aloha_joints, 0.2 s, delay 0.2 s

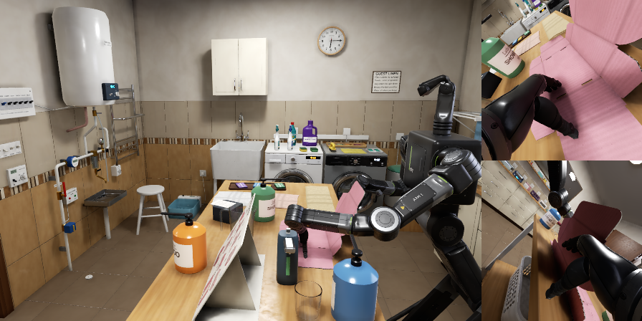R joints -15 33 -8 128 86 -53 -69, 285 -87 938, 31 52 -80, 13 80 58, 96, tips 15 -12 123, 21 106 124, 4 106 125, -12 107 122, -27 102 104. L joints 53 20 -42 51 84 -86 -73, 514 134 876, -16 -5 -99, 0 100 -5, 96, tips 16 13 123, 21 -106 124, 4 -106 125, -13 -107 122, -28 -104 102. Torso joints 375. Base. Camera 589 1382 1537, 15 -96 -23, -99 -15 -1
[0.921, 0.341, -0.738, 0.883, 1.469, -1.507, -1.267, 1.00, 0.016, 0.013, 0.123, 0.021, -0.106, 0.124, 0.004, -0.106, 0.125, -0.013, -0.107, 0.122, -0.028, -0.104, 0.102, -0.269, 0.570, -0.141, 2.230, 1.502, -0.928, -1.200, 1.00, 0.015, -0.012, 0.123, 0.021, 0.106, 0.124, 0.004, 0.106, 0.125, -0.012, 0.107, 0.122, -0.027, 0.102, 0.104, 0.375, 0.000, 0.000, 0.000]

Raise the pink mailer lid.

[0.917, 0.333, -0.747, 0.866, 1.458, -1.502, -1.271, 1.00, 0.013, 0.010, 0.124, 0.021, -0.106, 0.124, 0.001, -0.108, 0.126, -0.013, -0.107, 0.122, -0.028, -0.104, 0.102, 0.167, 0.571, -0.284, 2.180, 1.185, -1.174, -0.612, 1.00, 0.015, -0.012, 0.123, 0.021, 0.106, 0.124, 0.004, 0.106, 0.125, -0.013, 0.107, 0.122, -0.029, 0.107, 0.101, 0.373, 0.000, 0.000, 0.000]
